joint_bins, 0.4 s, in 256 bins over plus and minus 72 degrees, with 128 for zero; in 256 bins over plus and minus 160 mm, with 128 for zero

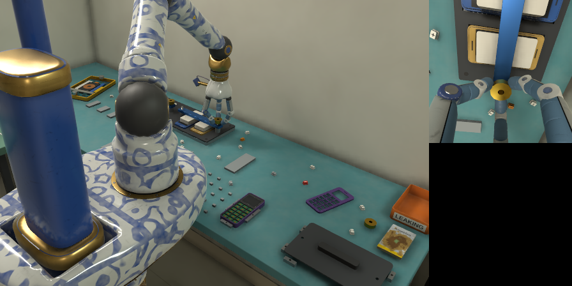R joints -45 55 -36 90 40 49 17, 545 187 865, 0 0 -100, 91 -41 0, 24, tips 0 -20 146, 18 10 147, -17 10 147. Torso joints 580. Base. Camera -438 -591 1516, 67 54 -51, 64 -77 2

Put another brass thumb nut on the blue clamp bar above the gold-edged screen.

119 136 112 127 145 137 205 16 128 128 128 128 128 128 128 128 128 128 128 128 128
